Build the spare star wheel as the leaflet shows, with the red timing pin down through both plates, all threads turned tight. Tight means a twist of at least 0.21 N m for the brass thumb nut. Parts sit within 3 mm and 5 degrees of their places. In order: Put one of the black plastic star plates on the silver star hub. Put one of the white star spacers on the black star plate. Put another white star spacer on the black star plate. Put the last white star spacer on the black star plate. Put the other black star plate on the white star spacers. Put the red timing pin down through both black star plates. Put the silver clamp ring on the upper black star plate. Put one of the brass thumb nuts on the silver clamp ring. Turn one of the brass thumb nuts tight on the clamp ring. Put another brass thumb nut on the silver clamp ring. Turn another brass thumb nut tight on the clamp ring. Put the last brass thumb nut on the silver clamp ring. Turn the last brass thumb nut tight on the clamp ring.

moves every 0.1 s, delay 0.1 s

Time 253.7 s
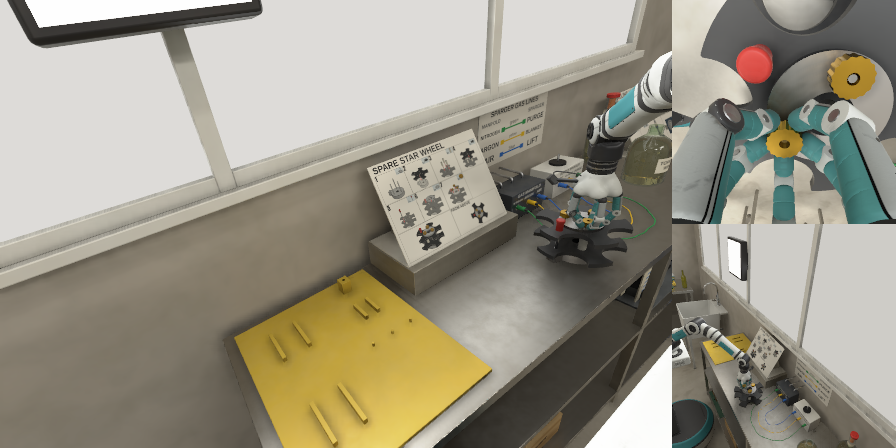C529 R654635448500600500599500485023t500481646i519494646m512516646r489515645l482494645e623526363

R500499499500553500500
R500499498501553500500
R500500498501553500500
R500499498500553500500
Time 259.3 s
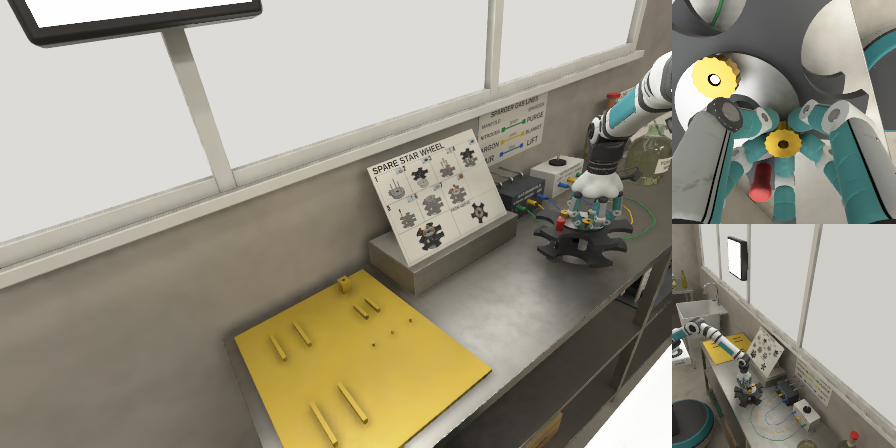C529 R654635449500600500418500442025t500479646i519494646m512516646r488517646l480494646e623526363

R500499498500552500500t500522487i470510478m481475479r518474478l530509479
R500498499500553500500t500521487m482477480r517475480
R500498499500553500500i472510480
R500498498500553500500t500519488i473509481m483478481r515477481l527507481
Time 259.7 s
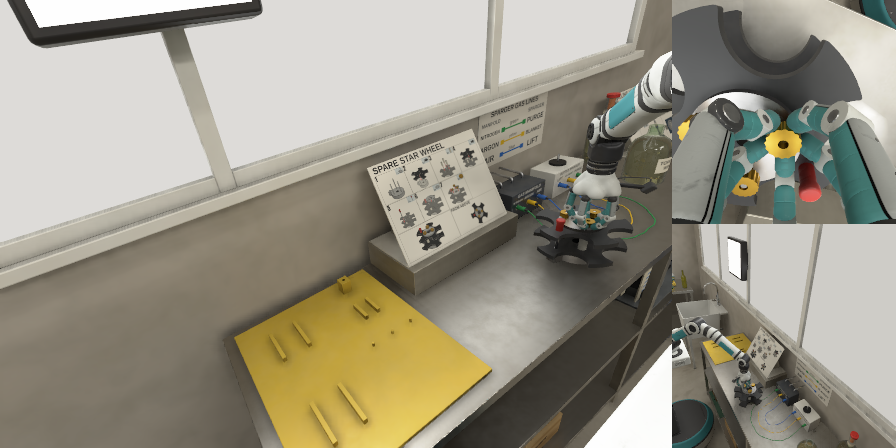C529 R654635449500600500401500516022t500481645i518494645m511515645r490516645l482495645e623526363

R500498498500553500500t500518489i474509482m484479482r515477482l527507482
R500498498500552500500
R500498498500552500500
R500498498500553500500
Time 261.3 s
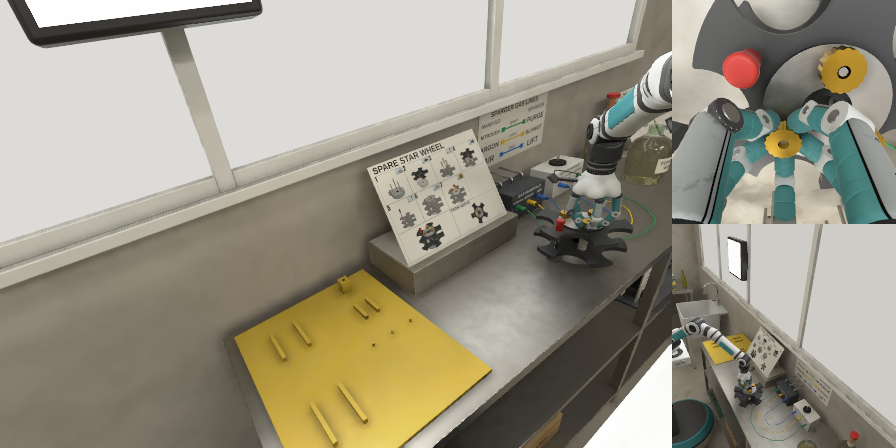C529 R654635449500600500599500483022t500481645i518494645m511515645r489516645l482494645e623526363

R499497498500553500500
R499497498500553500500
R499497498500553500500
R499497498500552500500
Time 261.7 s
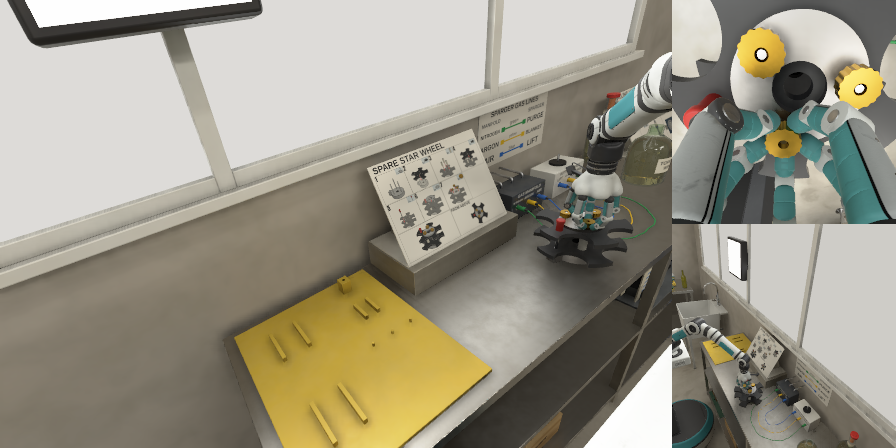C529 R654635449500600499557500418022t500481645i518494645m511515645r489516645l482494645e623526363

R499497498500552500500
R499497498500549500500
R499497498500531500500i473510481m483479482r514476482
R499497498500511499500
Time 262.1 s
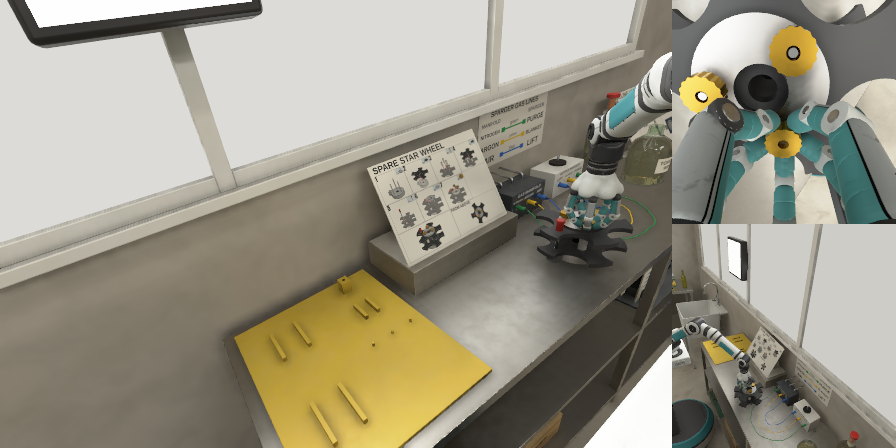C529 R654635448499600500489500401022t500481645i518494645m511514645r489515645l482494645e623526363

hold
R499497499500500500500
hold
Rt500514492i479507487m487483487r512482487l521506487
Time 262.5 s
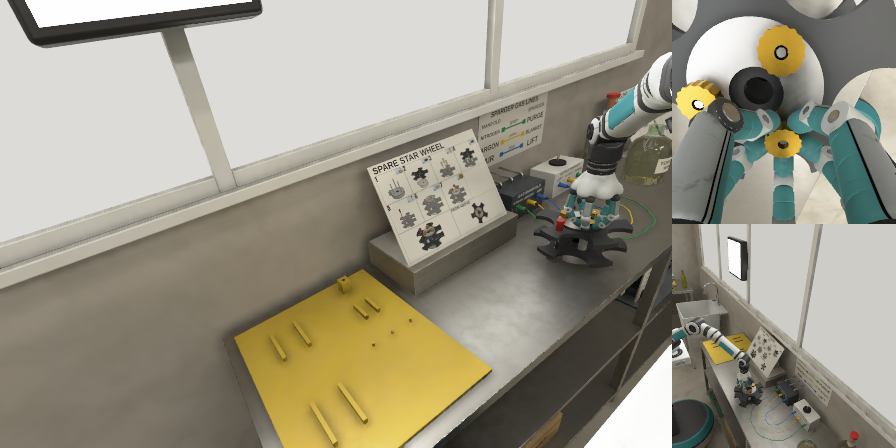C529 R654635448500600499484499401022t500481645i518495645m510515645r489515645l482494645e623526363

R499497499501498500500t500505497i492503496m496494496r504493496l508502496
R499497498501496500500t500499500i500499500m501500500r500500501l500500501
R499497499500495500500r500501500l499500500
R499498499500492500500i500500499m500501500r500501500
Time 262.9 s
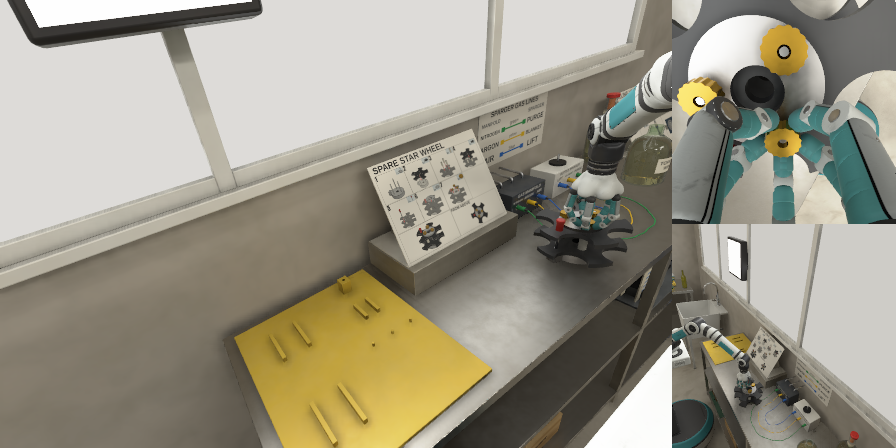C529 R654635448500600500489500401025t500479646i520494646m512516646r488516646l480493646e623526363

R500498499500479500500t500500499i500500499m500500499r500501499l499500499
R500498498500465500500t500497499i502499499m501502499r498502499l497500499
R500499498500455500500i502499499m502502499r498502499l497499499
R499499499500450500500t500497500
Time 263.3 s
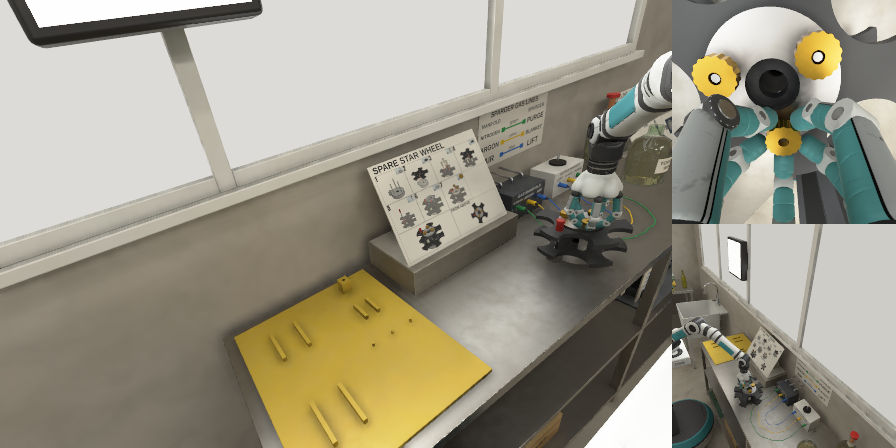C529 R654635448500600500535500406029t500476645i522494645m512518645r486518645l478493645e623526363

R499499499500448500500t500499500i501499500l499500500
R500499499500448500500t500499501i502499501m502501501r499502501l498500501
R500499498500447500500t500499501i503499501m502502501r499502501
R500499498500447500500t500498501i503499501r499502501l498499501
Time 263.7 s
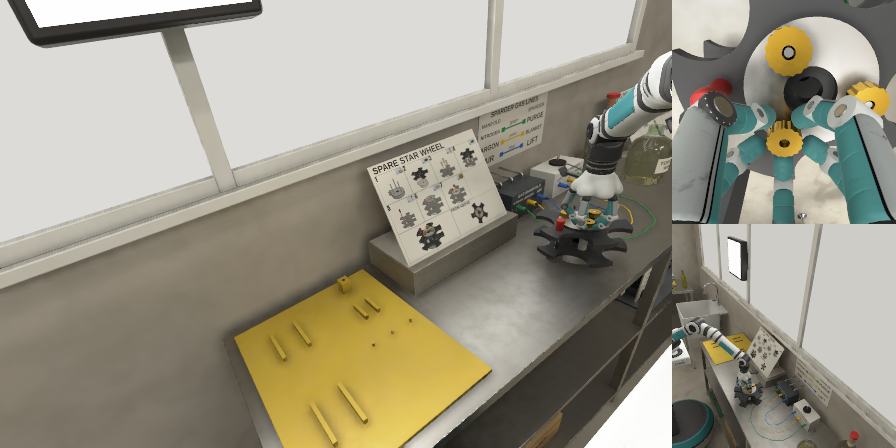C529 R654635449500600500586500449033t500475645i523493645m514519645r485519645l476492645e623526363

R500498498500448500500i502499501m501502501r499502501
R500498499500448501500t500499501
R500499499500447501500
R500499498500447500500
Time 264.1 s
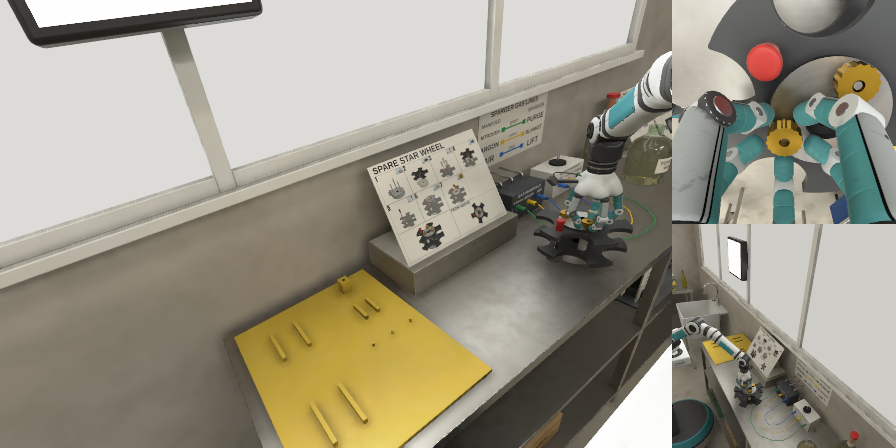C529 R654635449500600500597500525037t500473646i525492646m515521646r484521646l475492646e623526363

R499499498501447500500
R499498499501447500500
R500498499500448500500
R500498498500448500500
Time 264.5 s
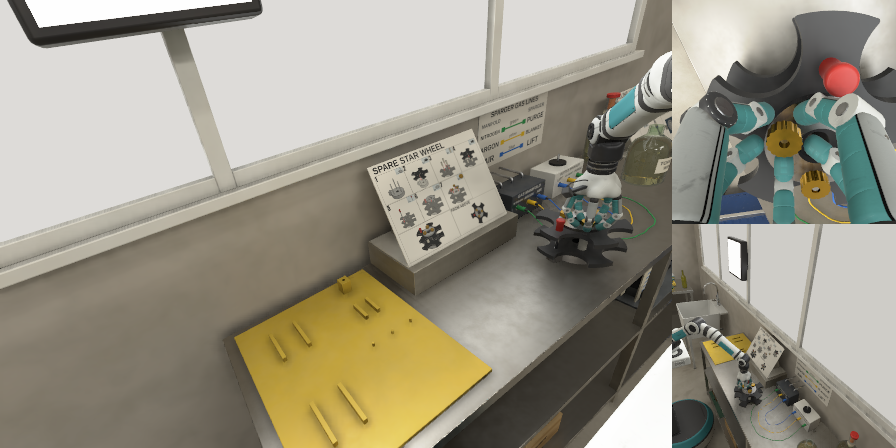C529 R654635449500600500550500587037t500473647i525492646m515521646r484521646l475492646e623526363

R500499498500447500500
R500499498500447500500
R499499499500448500500
R499499499500448500500
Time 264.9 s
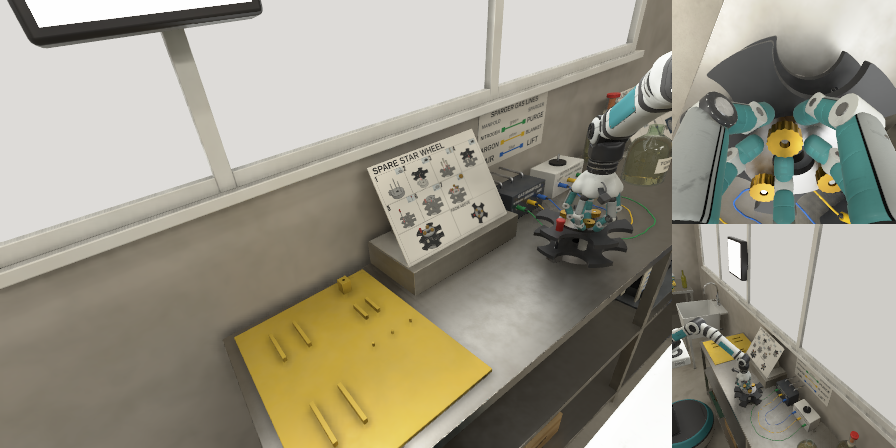C529 R654635448500600500474500597037t500473647i525492646m515521646r484521646l475492646e623526363

R500498499500447500500
R500498498501447500500
R500499498501447500500
R499499498500448500500
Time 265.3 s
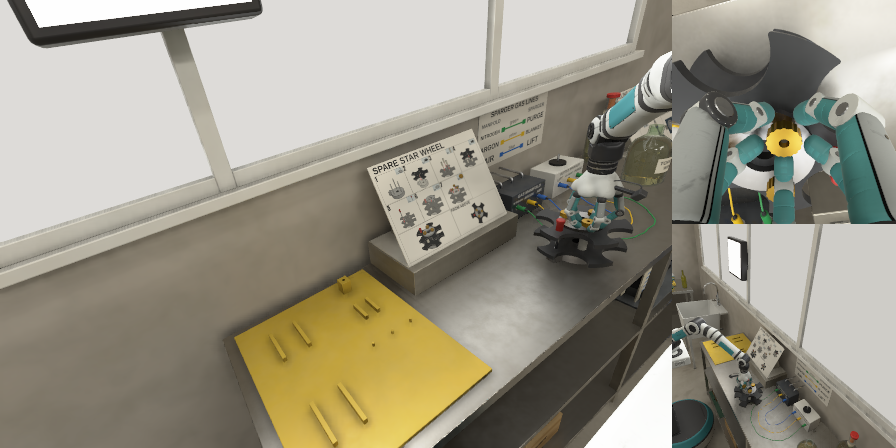C529 R654635448500600500413500549037t500473647i525492646m515521646r484521646l475492646e623526363

R499499499500448500500
R500498499500447500500
R500498498500447500500
R500499498501447500500
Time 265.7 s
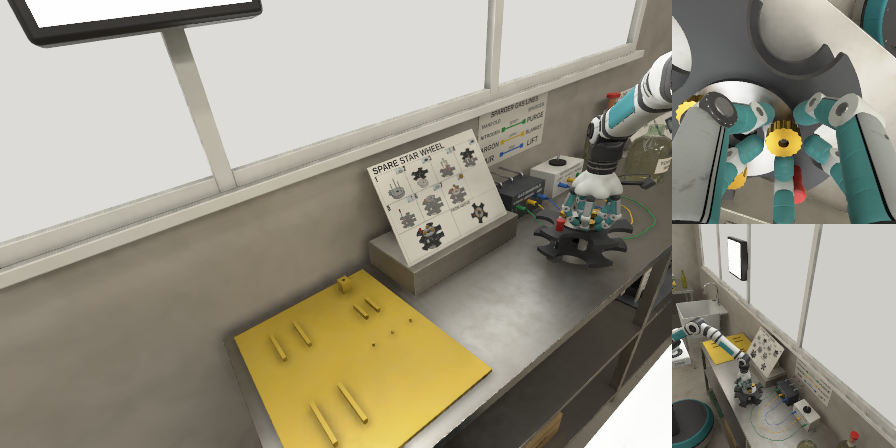C529 R654635449500600499404500473037t500473647i525492646m515521646r484521646l475492646e623526363

R499499499501448500500
R500498499500451500500
R500498498500469500500
R500499498
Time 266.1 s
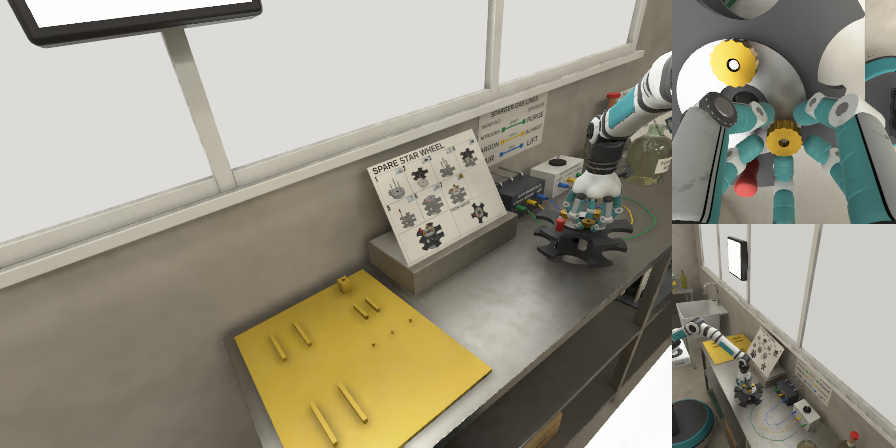C529 R654635449500600500446500416037t500473647i525492646m515521646r484521646l475492646e623526363

hold
R499498499500500500500
hold
Rt500502500i499500500m500499501r501499500l500500501
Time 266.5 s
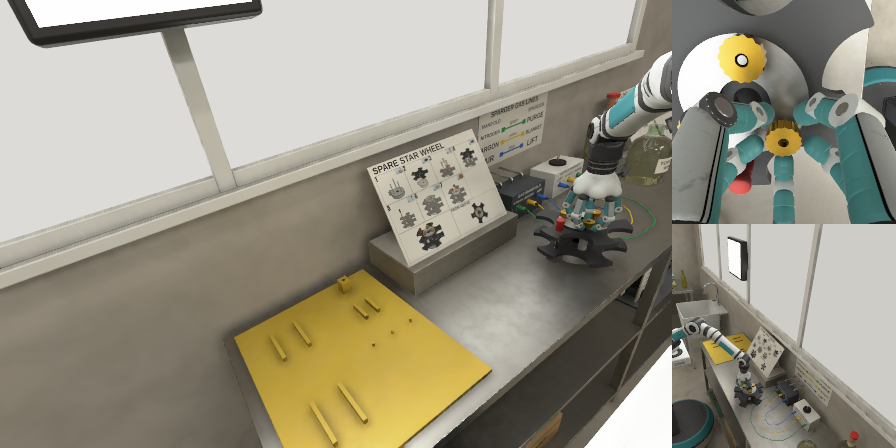C529 R654635449500600500449500414037t500473647i525492646m515521646r484521646l475492646e623526363

R500499498500502500500t500505500i496501500m498497501r503496500l503501501
R500499498500503500500t500505500l504502500
R500499498501505500500t500505500i496502500m497495500r503496500l505502500
R500499499501509500500t500501500i499501500m498498499r501499500l502501499
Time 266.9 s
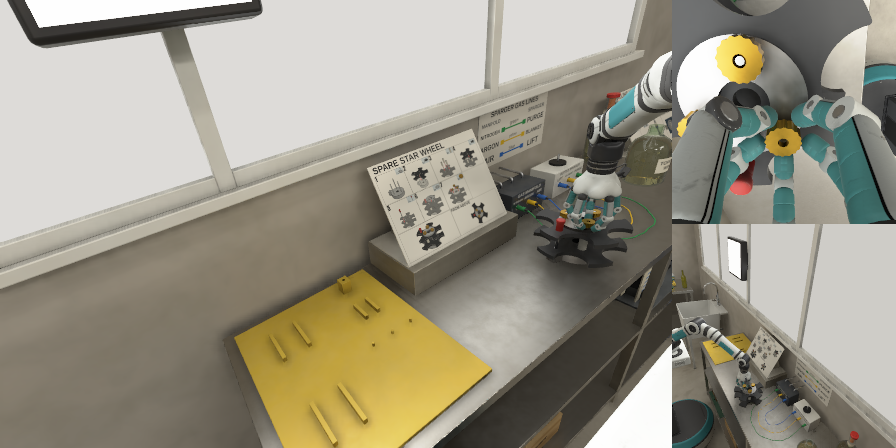C529 R654635448500600500445500416029t500478647i522493647m514519647r487518647l478493647e623526363

R500498499500521500500t500508496i490503495m493490494r506491495l511503495
R500498498500534500500t500514492i482506489m488484488r511484489l519506489
R499499498500544500500t500515492i481506489m488484488r512483488l519506489
R500498498500550500500t500517491i479507487m486482486r513481486l522507486
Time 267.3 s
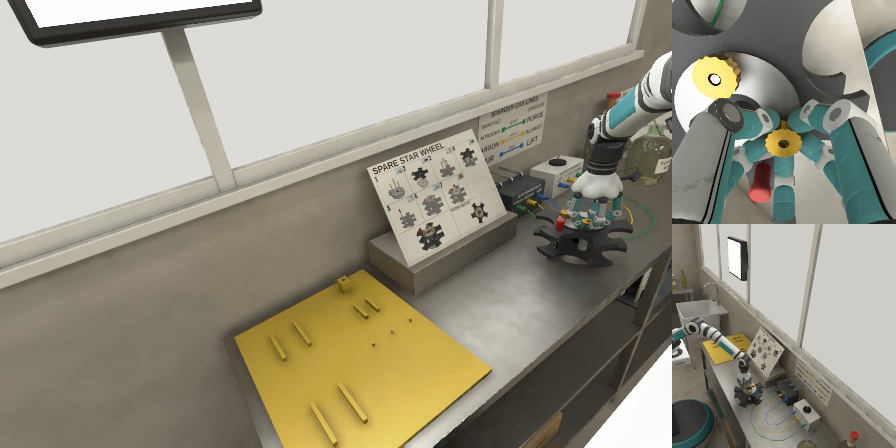C529 R654635448500600500419500442023t500480646i518494645m512515645r489516645l481494645e623526363

R500497499500552500500t500519488i476508484m484479483r515479483l525508483
R500497499500553500500r516478482
R499497498500553500500r515478483
R499497498500553500500t500518489
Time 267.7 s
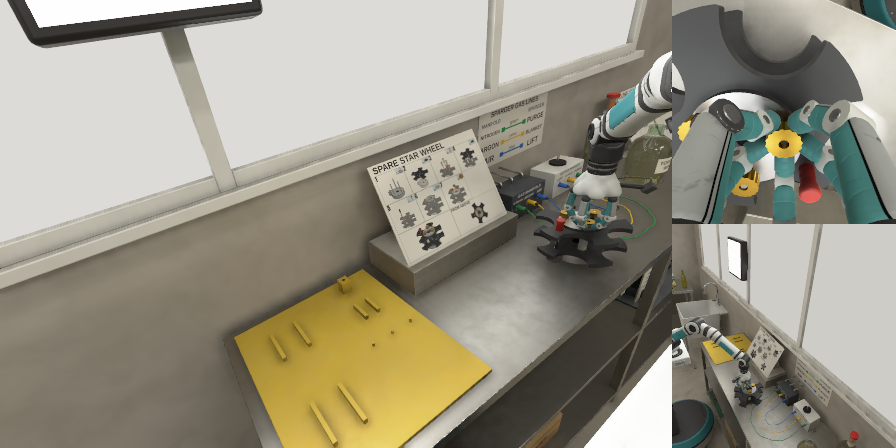C529 R654635449500600500401500516022t500481645i518494644m511515645r489516645l482495645e623526363

R500497498499552500500t500519489i476508484r516477482l526507483
R500497499499552500500t500519488m483478482l526508482
R500497498500553500500
R500497498500553500500
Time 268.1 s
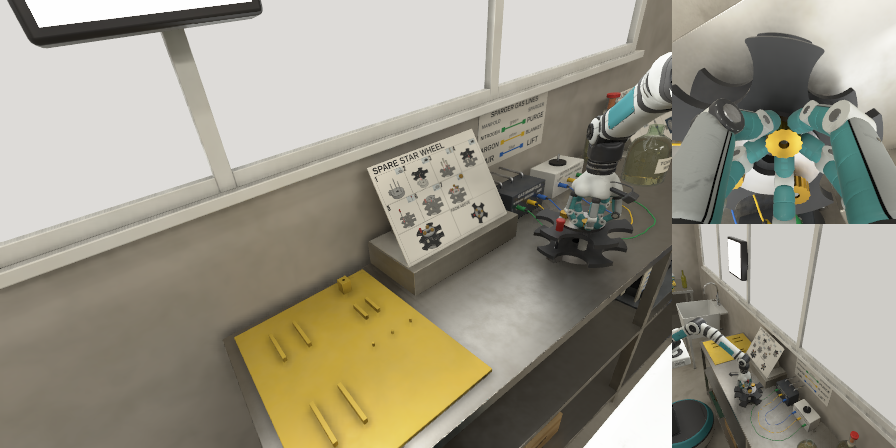C529 R654635449500600500441500581022t500481645i518494644m511515645r489516645l482494645e623526363

R500497498500553500500
R500497498500553500500
R500497498500553500500
R500497498500553500500
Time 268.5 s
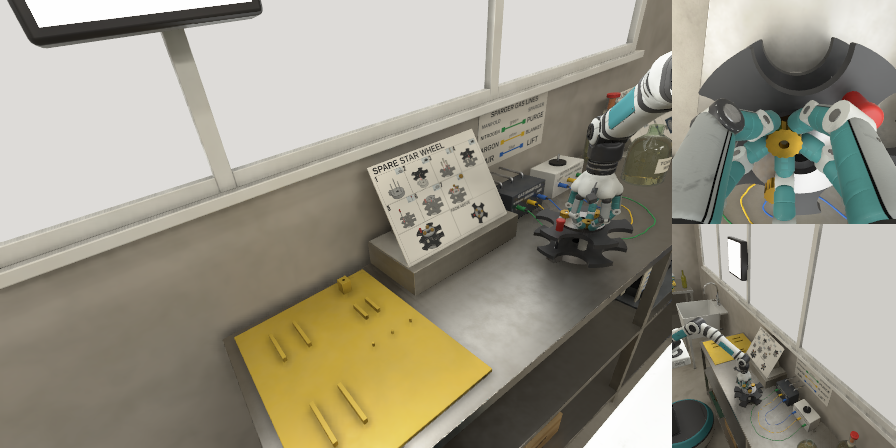C529 R654635449500600500516500599022t500481645i518494644m511515645r489516645l482495645e623526363

R500497498500553500500
R500497498500552500500
R500497498500552500500t500518489m483479483r515477482l525507483
R500497498500553500500
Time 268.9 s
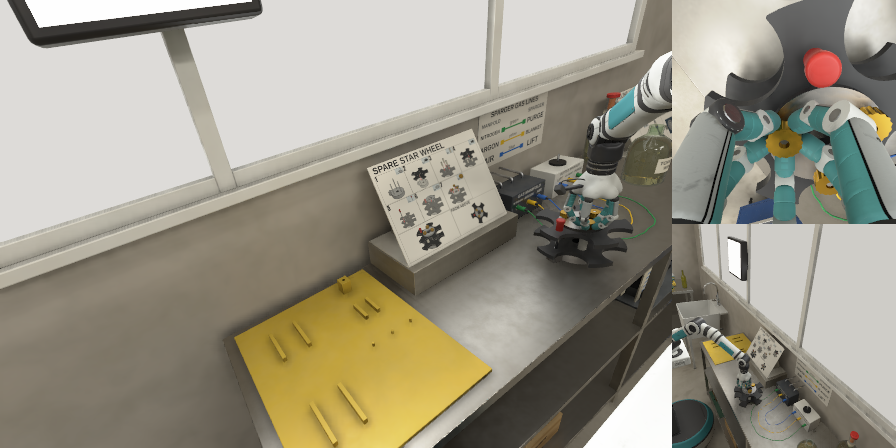C529 R654635449500600500581500559022t500481645i518494645m512515645r489516645l482495645e623526363

R500497498500553500500
R500497498500553500500
R500497498500553500500
R500497498500553500500
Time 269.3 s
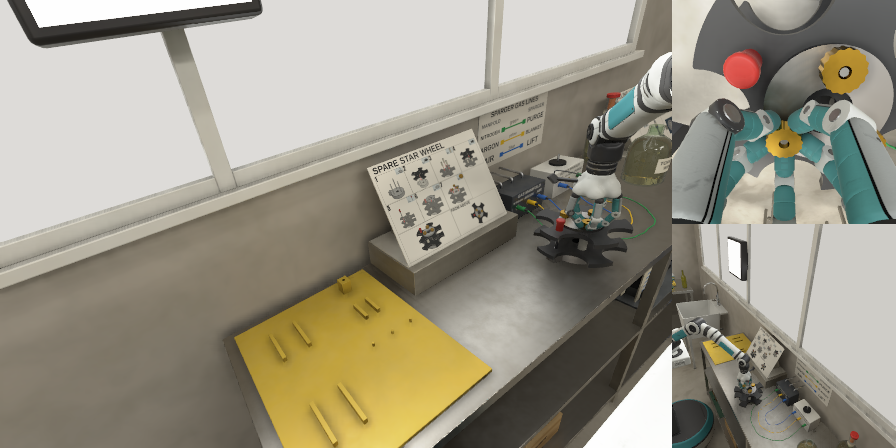C529 R654635449500600500599500483022t500481645i518494645m511515645r489516645l482494645e623526363

R500497498500553500500
R500497498500553500500
R500497498500552500500
R500497498500552500500
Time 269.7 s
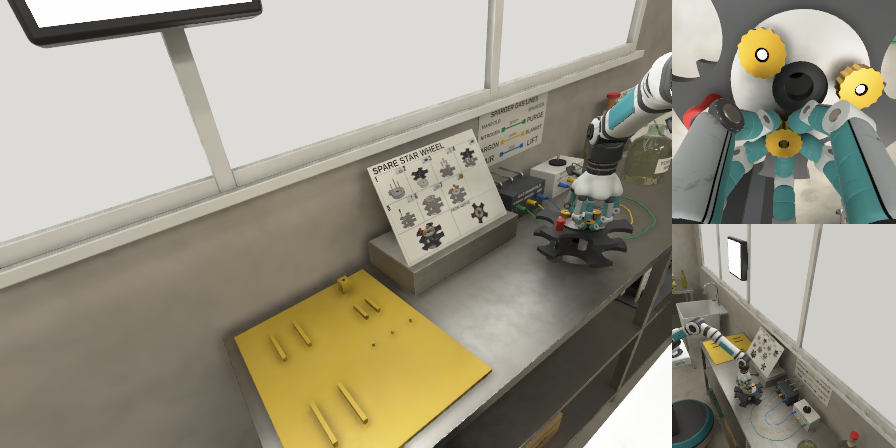C529 R654635449500600500558500418022t500481645i518494645m511515645r489515645l482494645e623526363

R499496498500553500500
R499496498500550500500
R500497498500531500500
hold
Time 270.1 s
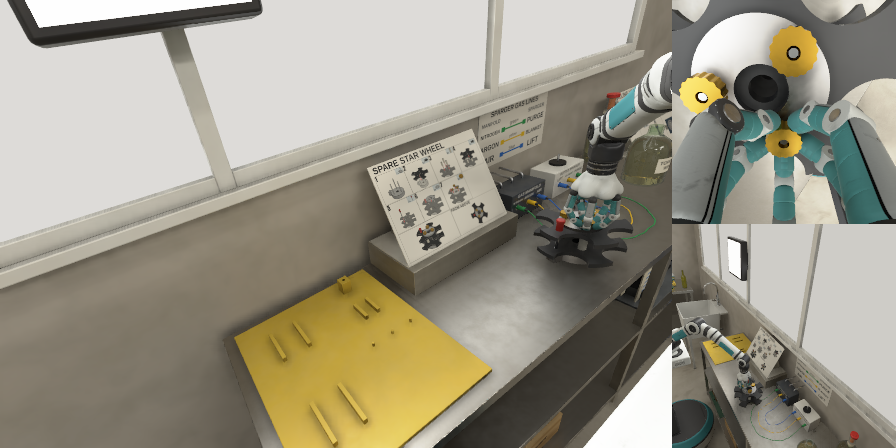C529 R654635449499600500488500401022t500481645i518494645m511515645r489515645l482494645e623526363

hold
R499496498500500499500
hold
hold
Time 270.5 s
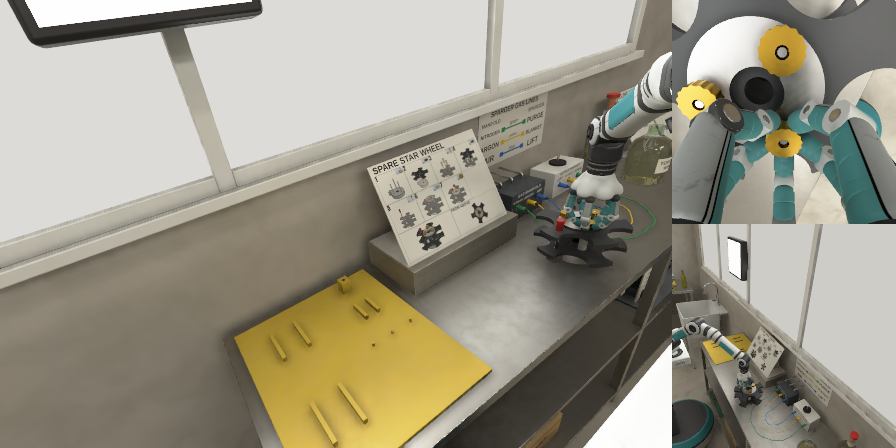C529 R654635449500600500484500401022t500481645i518494645m511515645r489515645l482494645e623526363

R500496498500498500500t500514492i481507488m487484488r511483488l520506488
R500496498500496500500t500505498i493502497m495494497r504494497l507502497
R500497498500494500500t500499500i501500500m501500500r500501500l500501500
R500497499500491500500m501500500l499500500
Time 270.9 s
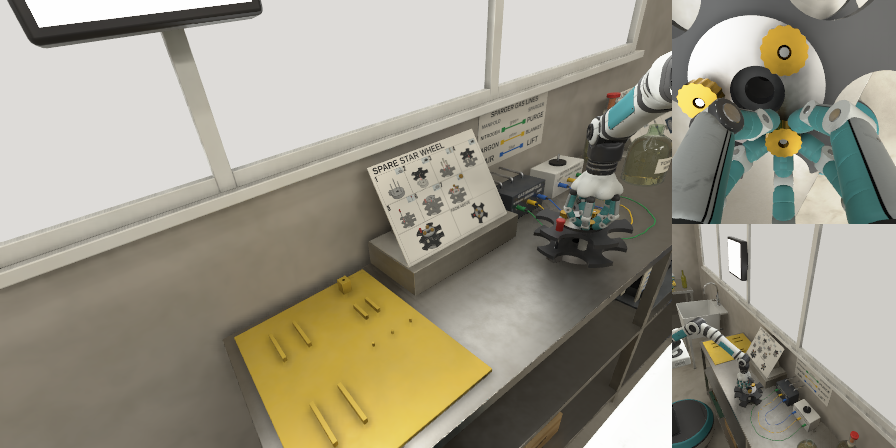C529 R654635448500600500488500401023t500480646i519494645m511515645r488515646l481493646e623526363

R499497499500479500500t500500499m501500499r500501499
R499498499500466500500t500500499i500500499m500500499l500500499
R500499498500455500500t500498499i502499499m502502499r499502499l498500499
R500499498500450501500t500497500i503498500r499503500l497500499
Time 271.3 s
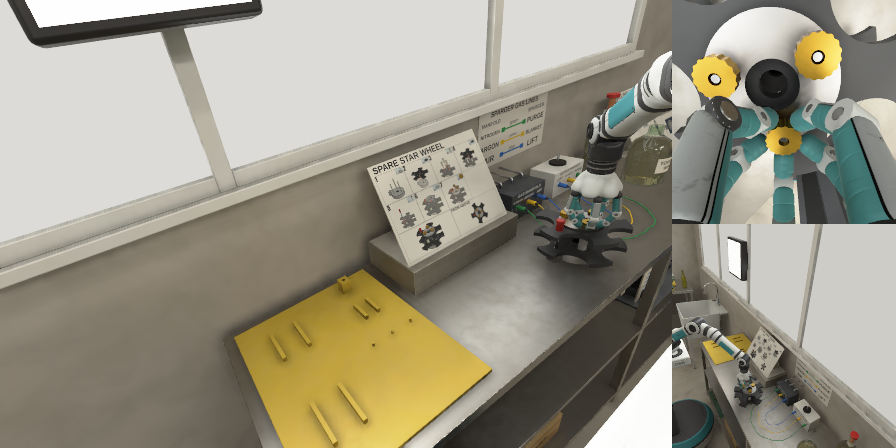C529 R654635448500600500525500403027t500478646i521494645m512517645r487517645l480493646e623526363

R500499499500448501500t500497500i503498500m502502500r499503500
R499499499500447500500m501501500r499501500
R499499499501447500500i501499501m501502501r499501501l498499501
R499499498501447500500t500499500i501500501m501502501r498502501
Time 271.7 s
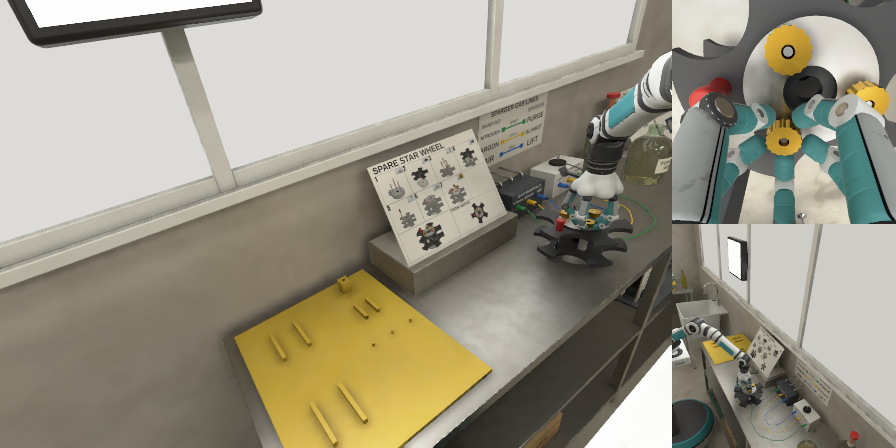C529 R654635449500600500586500449032t500475646i523492645m514519645r486519645l477493645e623526363

R500498498500448500500t500498501i501500501m501502501l498499501
R500498499500448500500i501500501m501502501
R500499499500447500500l498500501
R500499498500447500500l499500501
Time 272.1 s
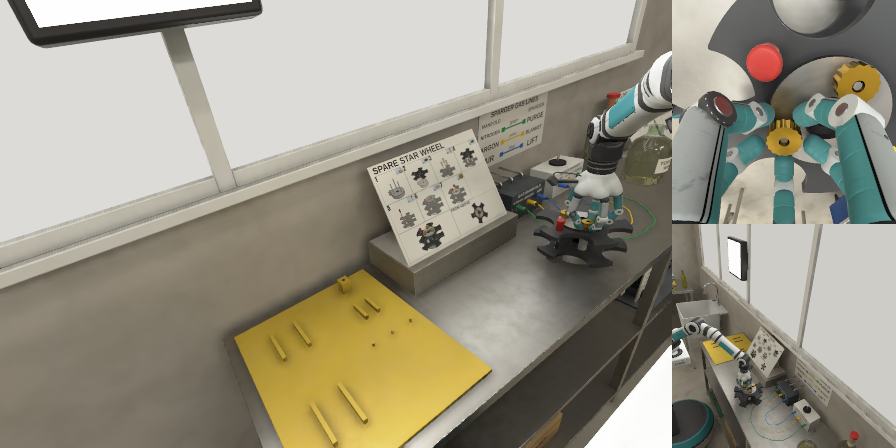C529 R654635449500600500597500525037t500473646i525492646m515521646r485521646l475492646e623526363

R500499498500447500500i501500500
R500498498500447500500
R499498499500448500500
R499498499500448500500
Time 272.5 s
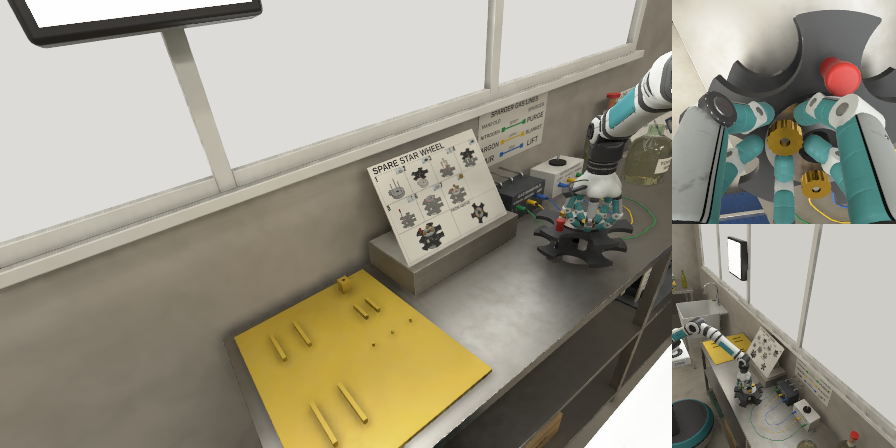C529 R654635448500600500550500587037t500473646i526492646m515521646r485521646l474492647e623526363

R500499499500447500500
R500499498500447500500
R500499498500448500500
R499498498500448500500
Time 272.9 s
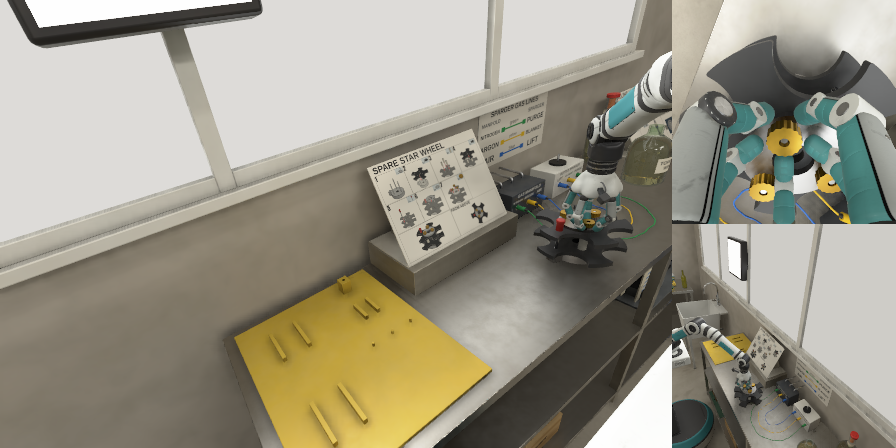C529 R654635448500600500474500597037t500473646i526492646m515521646r485521646l474492647e623526363

R499498499500447500500
R500499499500447500500
R500499499500447500500
R500499498501447500500
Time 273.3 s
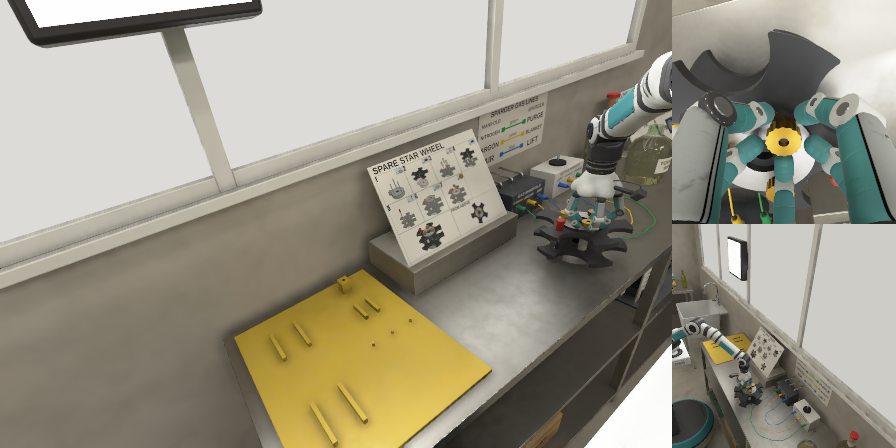C529 R654635449500600499413500549037t500473646i526492646m515521646r485521646l474492647e623526363

R499498498501448500500
R500498498500448500500
R500498499500447500500
R500499499500447500500
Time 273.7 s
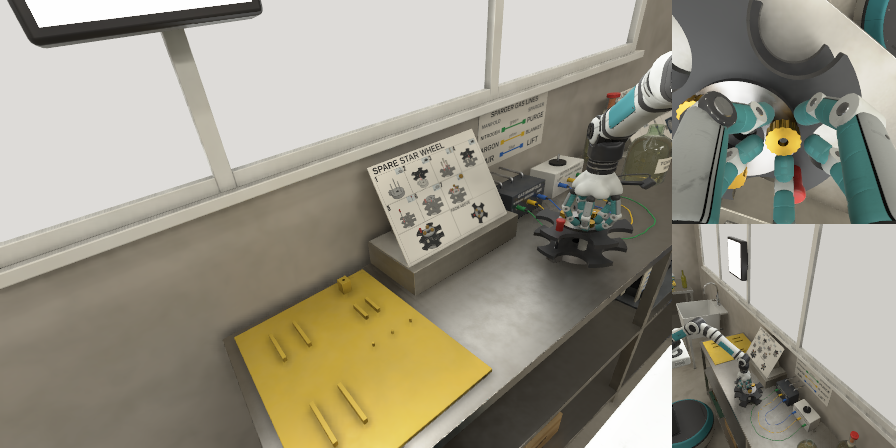C529 R654635448500600500404500473037t500473646i526492646m515521646r485521646l474492647e623526363

R499499498500448500500
R499499498500451500500
R500498498500469500500
R500498499500489500500
